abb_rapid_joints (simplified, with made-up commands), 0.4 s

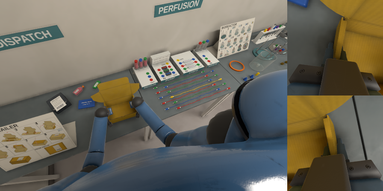R joints -17 4 82 -10 -60 23, 533 -108 802, 45 -1 -89, -4 -100 0, 14. L joints -15 3 83 -8 -60 18, 532 117 802, 45 0 -89, 0 -100 0, 13. Torso joints 758. Base. Camera 87 -23 1669, 49 -17 -86, -33 -94 0
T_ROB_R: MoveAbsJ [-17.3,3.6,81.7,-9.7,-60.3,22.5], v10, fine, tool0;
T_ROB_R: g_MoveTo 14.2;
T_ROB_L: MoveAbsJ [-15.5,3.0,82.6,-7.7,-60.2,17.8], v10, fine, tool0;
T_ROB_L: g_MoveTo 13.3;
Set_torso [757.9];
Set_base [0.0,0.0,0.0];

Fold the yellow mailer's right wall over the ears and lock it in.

T_ROB_R: MoveAbsJ [-17.6,2.8,82.6,-10.7,-59.5,23.1], v10, fine, tool0;
T_ROB_R: g_MoveTo 24.3;
T_ROB_L: MoveAbsJ [-15.8,2.1,84.3,-8.4,-59.8,18.3], v20, fine, tool0;
T_ROB_L: g_MoveTo 23.4;
Set_torso [756.6];
Set_base [0.0,0.1,0.0];
